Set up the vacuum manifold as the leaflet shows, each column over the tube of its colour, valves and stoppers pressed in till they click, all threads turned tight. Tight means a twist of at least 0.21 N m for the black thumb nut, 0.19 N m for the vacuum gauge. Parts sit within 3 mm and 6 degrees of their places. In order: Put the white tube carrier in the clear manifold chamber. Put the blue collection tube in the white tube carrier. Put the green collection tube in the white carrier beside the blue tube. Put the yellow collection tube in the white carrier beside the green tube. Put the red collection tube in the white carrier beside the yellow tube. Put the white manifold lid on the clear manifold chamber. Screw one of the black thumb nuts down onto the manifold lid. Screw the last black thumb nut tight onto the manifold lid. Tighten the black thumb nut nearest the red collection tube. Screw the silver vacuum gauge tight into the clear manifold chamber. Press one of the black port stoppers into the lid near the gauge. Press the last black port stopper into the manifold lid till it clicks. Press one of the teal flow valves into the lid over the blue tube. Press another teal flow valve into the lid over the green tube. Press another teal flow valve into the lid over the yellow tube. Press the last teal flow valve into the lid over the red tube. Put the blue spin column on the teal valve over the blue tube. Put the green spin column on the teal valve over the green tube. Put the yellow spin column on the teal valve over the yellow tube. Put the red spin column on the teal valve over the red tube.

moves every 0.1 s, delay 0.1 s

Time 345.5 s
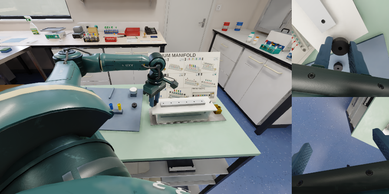C539 R589522268499600500432500573110e591480194 L510605359500600499427499432029e436546346 E547540

L499500500500551500500
L499500500500551500500e499497500
L499500501500550500500
L499500501500551500500
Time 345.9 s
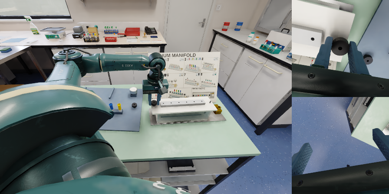C539 R589522268499600500432500573110e591480194 L510605359500600499401500512029e436546346 E547540

L499500501500551500500
L500500501500551500500
L500500501500551500500
L500500500500539500500
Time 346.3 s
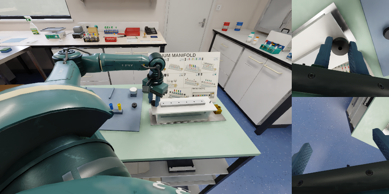C539 R589522268499600500432500573110e591480194 L510605359500600499431500573029e436546346 E547540

L500500500500518500500
hold
L500500500500501500500
hold
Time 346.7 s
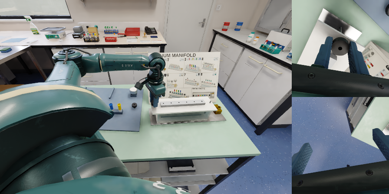C539 R589522268499600500432500573110e591480194 L510606359500600499460500592029e436546346 E547540

hold
L500500500500493500510
L500500500500483500509
L500500500500468500500e499498500
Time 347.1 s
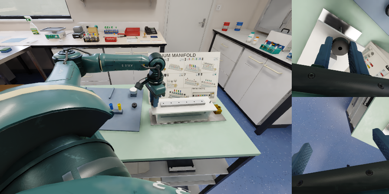C539 R589522268499600500432500573110e591480194 L510606359500600499454500589036e436546346 E547540

L500500500500454500500
L500500500500448500500
L500500500500446500500
L500500500500446500500
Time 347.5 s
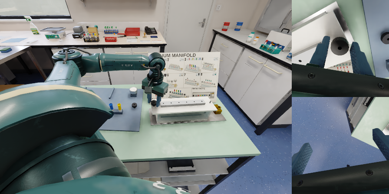C539 R589522268499600500432500573110e591480194 L510606359500600499408500538038e436546346 E547540

L501500500500446500500e499499500
L500500500500447500500
L500500500500446500500
L500500500500446500500
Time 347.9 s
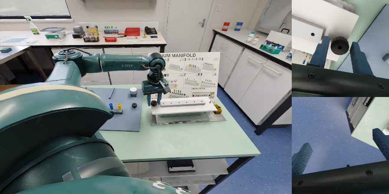C539 R589522268499600500432500573110e591480194 L510606359500600499409499458038e436546346 E547540

L500500500500446500500
L500500500500446500500e499498500
L500500500500445500500
L500500500500446500500
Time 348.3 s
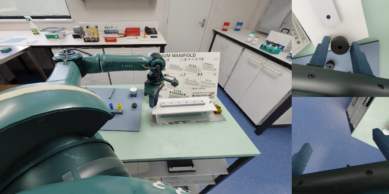C539 R589522268499600500432500573110e591480194 L510606359500600499460499408038e436546346 E547540

L500500500500446500500
L500500500501446500500
L500500500500447500500
L500500500500446500500e499498500
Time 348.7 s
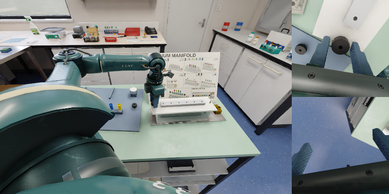C539 R589522268499600500432500573110e591480194 L510606359500600500549500413038e436547346 E547540

L500500500500445500500
L501500500500446500500
L500500500500447500500
L500500500500446500500
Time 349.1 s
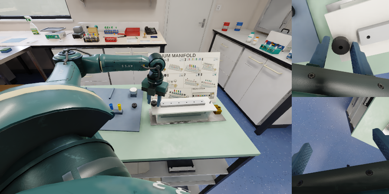C539 R589523268499600500432500573110e591480194 L510606359500600499595500468038e436547346 E547540

L500500500500446500500
L500500500500446500500e499499500
L500500500500446500500
L500500500500446500500
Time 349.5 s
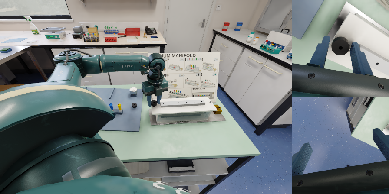C539 R589522268499600500432500573110e591480194 L510606359500600500588500548038e436547346 E547540

L500500500500450500500
L500500500500469500500
L500500500500489500500
hold
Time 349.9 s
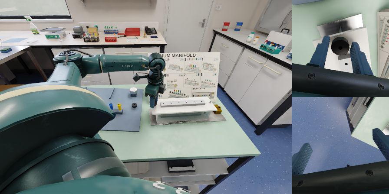C539 R589522268499600500432500573110e591480194 L510606360500600500538500592038e436547346 E547540

hold
L500500500500501500462
hold
hold
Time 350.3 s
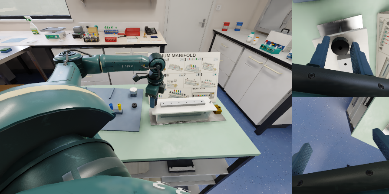C539 R589522268499600500432500573110e591480194 L510606360500600500537500593034e436547346 E547540

hold
L500500500500504500500
L500500499500523500500
L500500499500543500500e499497500
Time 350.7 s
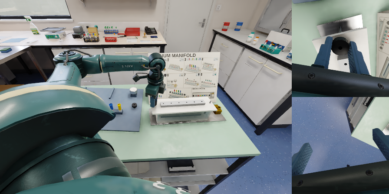C539 R589522268499600500432500573110e591480194 L510606360500600500539500592029e436547346 E547540

L500500499500552500500
L500500499500553500500
L500500499500551500500
L500500499500551500500
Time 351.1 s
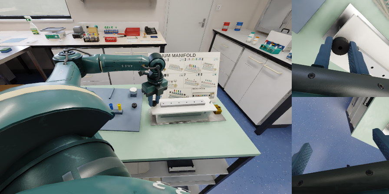C539 R589522268499600500432500573110e591480194 L510606360500600500590500543029e436547346 E547540

L499500499500551501500
L499500499500551501500e501497501
L499500499500552501500
L499500499500551501500
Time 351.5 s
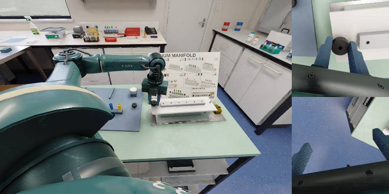C539 R589522268499600500432500573110e590480194 L510605360500600500591500459029e436546346 E547540

L499500499500551501500
L499500499500551501500
L498500499500552500500
L498500499500552500500
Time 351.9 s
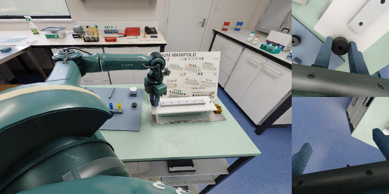C539 R589522268499600500432500573110e590480194 L510605359500600499544499410029e436546346 E547540

L498500499501551501500e500498500
L498500500501551501500
L498500500500551500500
L498500500500550500500
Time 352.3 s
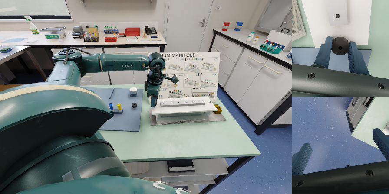C539 R589522268499600500432500573110e590480194 L510606359500600499467499406029e436546346 E547540

L498500500500550500500
L498500500501551500500
L499500500501552500500e499497500
L499500500500551500500
